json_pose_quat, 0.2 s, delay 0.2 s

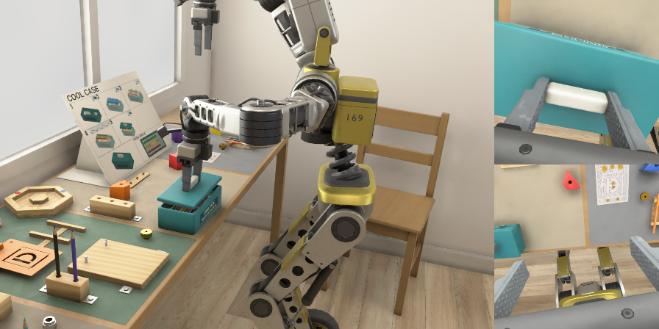R 401 -39 398, 0 0 -100, 0 -100 0, 110. L 344 282 97, 6 -3 -100, -14 -99 3, 59. Base. Camera 16 1530 654, 14 -92 -36, -98 -17 6
{"right": {"position": [0.401, -0.039, 0.398], "rotation": [0.000, -1.000, 0.000, 0.000], "gripper": 0.110}, "left": {"position": [0.344, 0.282, 0.097], "rotation": [0.015, 0.997, -0.069, 0.031], "gripper": 0.059}, "base": [0.000, 0.000, 0.000]}

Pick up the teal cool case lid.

{"right": {"position": [0.402, -0.040, 0.398]}, "left": {"position": [0.341, 0.291, 0.091], "rotation": [0.013, 0.998, -0.064, 0.025], "gripper": 0.049}}
